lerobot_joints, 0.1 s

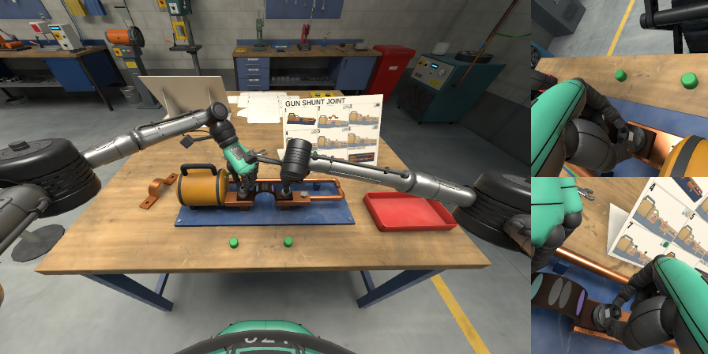R joints 71 36 -81 112 36 -90 86, 480 -68 106, 0 0 -100, 98 -20 0, 5, tips 15 32 125, 15 61 126, 6 43 74, -10 40 66, -21 39 59. L joints 82 27 -86 67 118 -88 -95, 478 74 107, 0 0 -100, 68 73 0, 6, tips 15 -33 125, 15 -63 126, 7 -43 74, -10 -40 66, -21 -39 59. Torso joints 332. Base. Head 0 42. Camera 103 0 520, 71 0 -70, 0 -100 0
{"right_j1.pos": 71.3, "right_j2.pos": 36.1, "right_j3.pos": -81.4, "right_j4.pos": 112.4, "right_j5.pos": 35.9, "right_j6.pos": -90.1, "right_j7.pos": 85.5, "right_grip.pos": 5, "right_thumb_x.pos": 15.3, "right_thumb_y.pos": 32.3, "right_thumb_z.pos": 124.5, "right_index_x.pos": 15.4, "right_index_y.pos": 61.0, "right_index_z.pos": 125.7, "right_middle_x.pos": 6.2, "right_middle_y.pos": 43.3, "right_middle_z.pos": 74.2, "right_ring_x.pos": -9.7, "right_ring_y.pos": 40.2, "right_ring_z.pos": 65.8, "right_little_x.pos": -21.1, "right_little_y.pos": 39.1, "right_little_z.pos": 59.2, "left_j1.pos": 81.9, "left_j2.pos": 26.9, "left_j3.pos": -86.3, "left_j4.pos": 67.0, "left_j5.pos": 118.5, "left_j6.pos": -88.2, "left_j7.pos": -95.1, "left_grip.pos": 6, "left_thumb_x.pos": 15.1, "left_thumb_y.pos": -32.5, "left_thumb_z.pos": 124.8, "left_index_x.pos": 15.5, "left_index_y.pos": -63.2, "left_index_z.pos": 125.6, "left_middle_x.pos": 6.7, "left_middle_y.pos": -43.4, "left_middle_z.pos": 74.0, "left_ring_x.pos": -9.7, "left_ring_y.pos": -40.1, "left_ring_z.pos": 65.7, "left_little_x.pos": -21.5, "left_little_y.pos": -38.9, "left_little_z.pos": 59.2, "t1.pos": 332.4, "forward.pos": 0.0, "left.pos": 0.0, "turn_left.pos": 0.0, "pan.pos": 0.1, "tilt.pos": 42.0}

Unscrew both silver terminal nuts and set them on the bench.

{"right_j1.pos": 72.2, "right_j2.pos": 41.8, "right_j3.pos": -82.2, "right_j4.pos": 114.5, "right_j5.pos": 39.4, "right_j6.pos": -76.9, "right_j7.pos": 70.2, "right_grip.pos": 0, "right_thumb_x.pos": 17.2, "right_thumb_y.pos": 48.3, "right_thumb_z.pos": 118.5, "right_index_x.pos": 18.4, "right_index_y.pos": 44.0, "right_index_z.pos": 118.7, "right_middle_x.pos": 6.2, "right_middle_y.pos": 43.3, "right_middle_z.pos": 71.4, "right_ring_x.pos": -9.7, "right_ring_y.pos": 40.2, "right_ring_z.pos": 62.8, "right_little_x.pos": -21.1, "right_little_y.pos": 39.1, "right_little_z.pos": 57.2, "left_j1.pos": 80.6, "left_j2.pos": 34.0, "left_j3.pos": -85.5, "left_j4.pos": 76.4, "left_j5.pos": 117.2, "left_j6.pos": -76.7, "left_j7.pos": -79.1, "left_grip.pos": 0, "left_thumb_x.pos": 16.1, "left_thumb_y.pos": -39.5, "left_thumb_z.pos": 121.8, "left_index_x.pos": 17.5, "left_index_y.pos": -50.2, "left_index_z.pos": 122.6, "left_middle_x.pos": 6.7, "left_middle_y.pos": -43.4, "left_middle_z.pos": 72.0, "left_ring_x.pos": -9.7, "left_ring_y.pos": -40.1, "left_ring_z.pos": 63.6, "left_little_x.pos": -21.4, "left_little_y.pos": -38.9, "left_little_z.pos": 58.2, "t1.pos": 332.9, "forward.pos": 0.0, "left.pos": 0.1, "turn_left.pos": 0.0, "pan.pos": 0.1, "tilt.pos": 42.0}
